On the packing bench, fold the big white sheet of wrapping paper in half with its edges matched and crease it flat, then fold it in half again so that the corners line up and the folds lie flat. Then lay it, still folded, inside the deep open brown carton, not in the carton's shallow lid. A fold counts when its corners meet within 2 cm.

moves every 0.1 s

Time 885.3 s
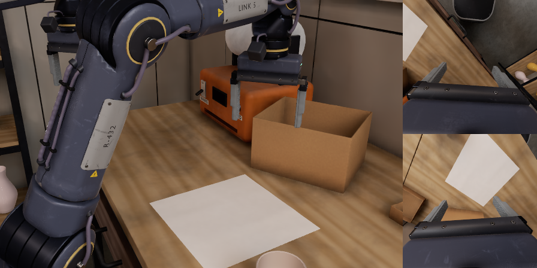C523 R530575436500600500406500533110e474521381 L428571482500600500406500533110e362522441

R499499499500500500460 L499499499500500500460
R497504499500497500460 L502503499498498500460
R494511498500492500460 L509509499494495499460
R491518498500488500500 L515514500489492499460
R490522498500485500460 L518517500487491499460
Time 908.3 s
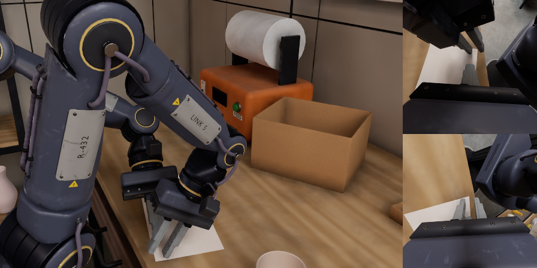C523 R478624400452587486417450475021e468519367 L478625413520574435404500471000e398544446

L493501522
L493501522
L493501522
L493501523
L493501522
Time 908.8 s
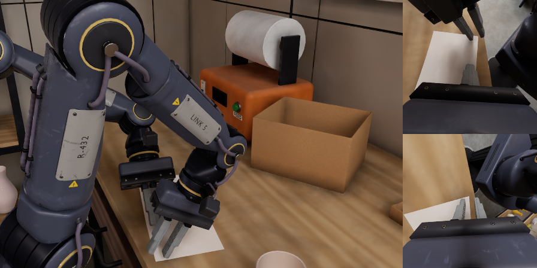C523 R478624400452587486417450475021e468519367 L475625424520574436404500471000e395544451

L493501522
L493501523
L493501523
L493501522
L493501522
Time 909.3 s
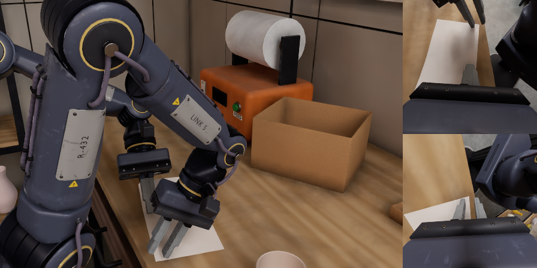C523 R478624400452587486417450475021e468519367 L472625433520574436404500471000e393546455

L492501522
L492501522
L493501522
L493501523
L492501522
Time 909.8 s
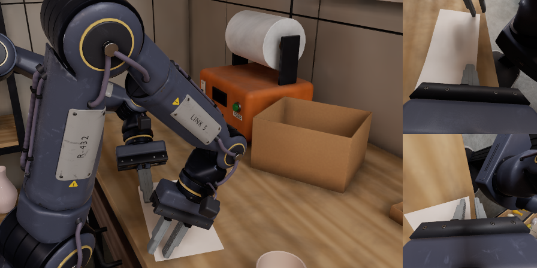C523 R478624400452587486417450475021e468519367 L469625444520574435404500471000e391548459

L492501523
L493501522
L493501523
L492500522
L493497521
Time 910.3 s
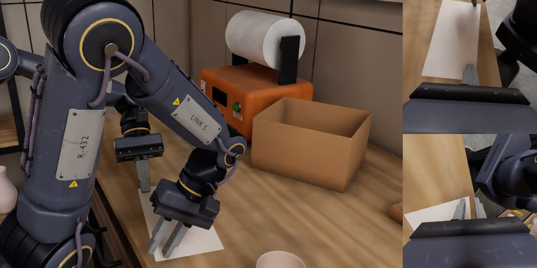C523 R478624400452587486417450475021e468519367 L466625455520574436404500471000e390550463

L493492519
L495483516
L495475517
L494471525
L493473533
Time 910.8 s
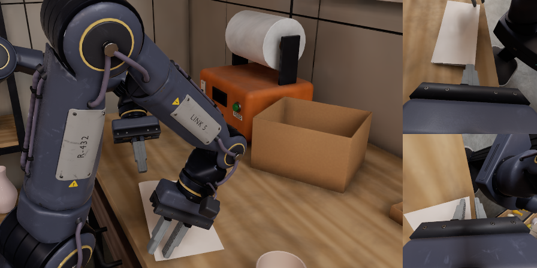C523 R478624400452587486417450475021e468519367 L464616466520574436404500471000e388551465

L494479531
L496485522
L497491511
hold
hold
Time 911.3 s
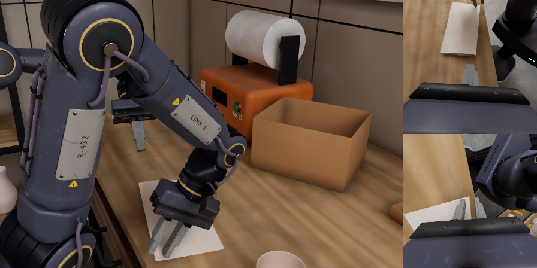C523 R478624400452587486417450475021e468519367 L462609476519574436404500471000e388554467

hold
R498490499500500500540
R498478500500499499540
R500473506502495497540 L499499499
R501477513504491496540
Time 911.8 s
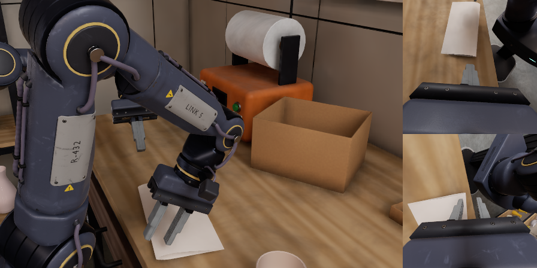C523 R478616401455588485417453470038e465519361 L462609476520574436404500471000e388554467

R502486518505487494540
R503493519506486493535
R503498519506486493500
R503500519506486493500
R503501520507485493500
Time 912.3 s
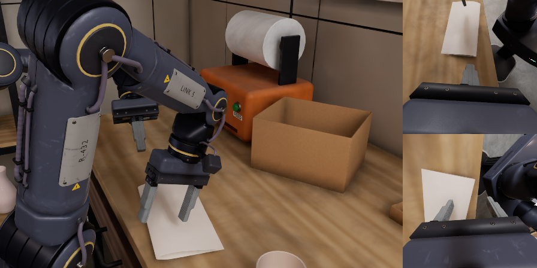C523 R481614412470594485423467446080e465519361 L462609476519574436404500471000e388555467

R502500520507485493500
R503499520507485492500
R503500520507485492500
R503500519506486493500
R503500519506486493500
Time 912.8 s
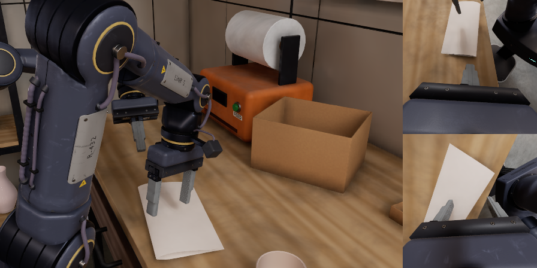C523 R483614422485598490437483424080e466519363 L462609476519574436404500471000e388554467

R503500520507486493500
R503500519507485492500
R502499517506487493500
R502499515505488494500
R501500511504492496500
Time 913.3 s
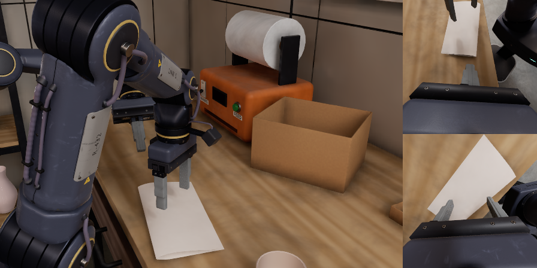C523 R484614431498600498454497411080e467519365 L462609476520574436404500471000e388554467

R500500506502496497500
R499499502501498499500
hold
hold
hold
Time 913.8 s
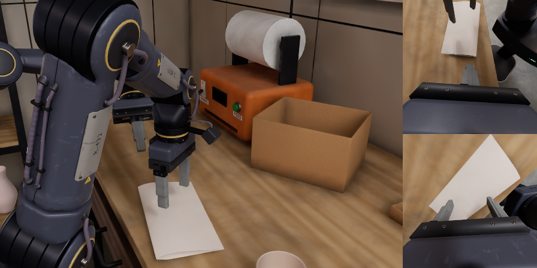C523 R485614433500600500458500409080e467519365 L462609476519574436404500471000e388554467

R499510499
R499520498
R500525498
R500522499
R499518499
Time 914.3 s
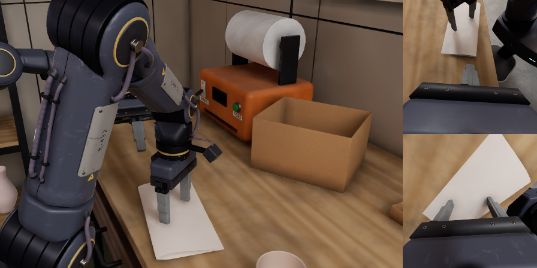C523 R485623432499600500458500409080e469519370 L462609476520574436404500471000e388554467

R498513499500501499500
R498506498500506499500
R497502497500511500500
R497501497500515500500
R496500496500517500500
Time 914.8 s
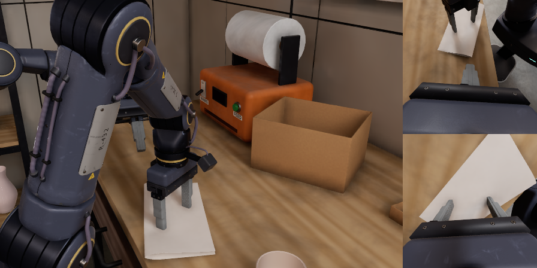C523 R484627432500600500444500417080e470519372 L462609476520574436404500471000e388554467

R496500496500518500500
R495500496500519500500
R495500496500519500500
R496500496500519500500
R496500496500519500500
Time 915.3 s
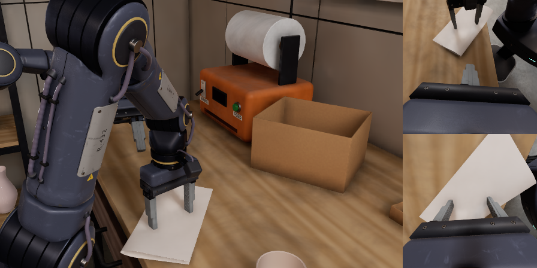C523 R483627430500600500420500440080e469519370 L462609476520574436404500471000e388554467

R496500496500519500500
R496500496500519500500
R496500496500519500500
R495500496500519500500
R495500496500519500500
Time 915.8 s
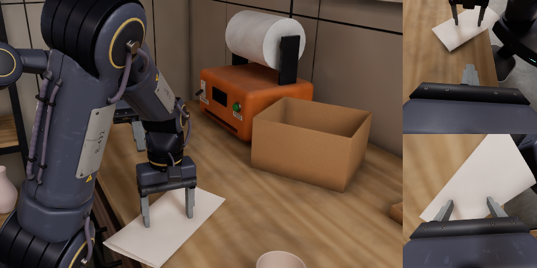C523 R481627428500600500405500470080e468519368 L462609476519574436404500471000e388554467

R496500496500519500500
R496500496500519500500
R496500496500519500500
R495500496500519500500
R495500496500519500500
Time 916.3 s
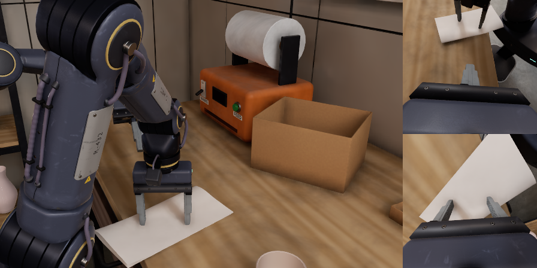C523 R480627426500600500400500503080e468519366 L462609476519574436404500471000e388555467

R496500496500519500500
R496500496500519500500
R496500497500518500500
R496500497500516500500
R497500497500512500500
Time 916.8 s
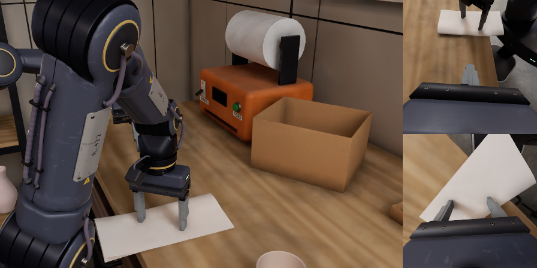C523 R478627425500600500406500533080e467519365 L462609476520574436404500471000e388555467

R497500497500508500500
R498500498500506500500
hold
hold
R499487500500500500490 L499499499500500500520
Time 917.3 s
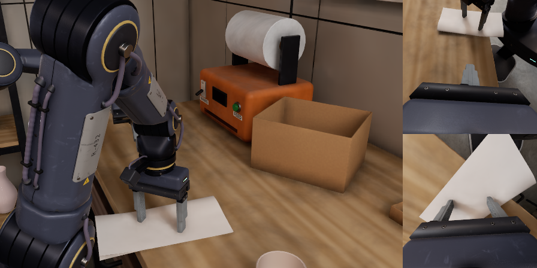C523 R478626425500600500408500539080e467519364 L462609476520574436404500471000e388555467

R497474500500499499490
R492468499500496496480
R485471500499493492500
R480480501499490489500
R477489501499488487500 L500500499
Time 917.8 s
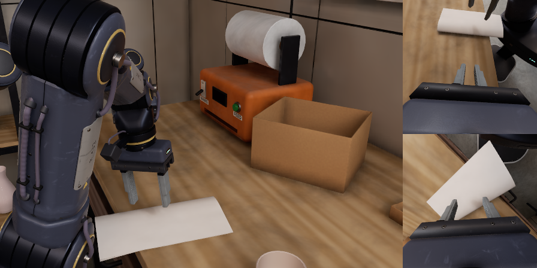C523 R472614425512599500405512529060e465520355 L462609476519574436404500471020e389555467

R477494500499488487500 L507503490498499499500
R477495500499488487500 L516505478495498498500
R478495500500487487500 L524507468493498497500
R478496500499487487500 L527508464492497497500
R477496500499488487500 L529509462492497497500
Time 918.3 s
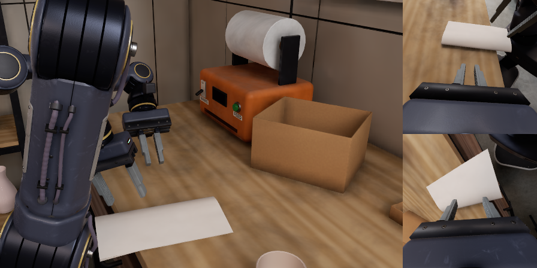C523 R462611425533594504406533509060e467520358 L472612464524568430405500468020e392556466

R476496500499488487500 L530509462491497497500
R477496500499488488500 L529509463491497497500
R477496500499488487500 L529509463492497497500
R477496500499488487500 L524511467493497497500
R478497501499488487500 L518513473495498498500
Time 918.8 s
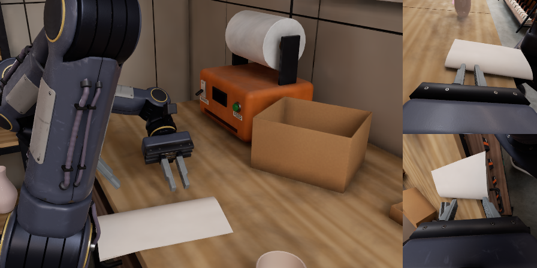C523 R449609426555583513418556487060e467518373 L488618444531555422407500463020e400562463

R481501500500490486500 L510513482497499498500
R484505500501492484500 L505513489
R488511499502495483500e466500553 L501512493
R491515500503497483500e456505556 L500511494
R495518499505499483500 L499506496
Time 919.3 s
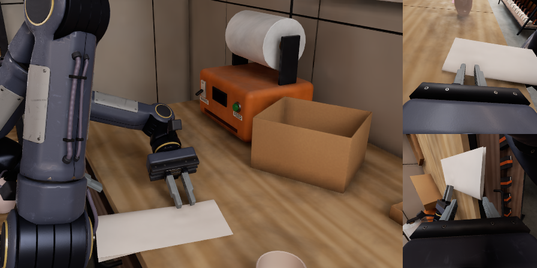C523 R443614426574563522440577481060e452518399 L490625439532553421407500463020e402566462

R497521499505500484500
R499524499504500488500 L499502499
R502523500502500493500
R508517501
R513509503
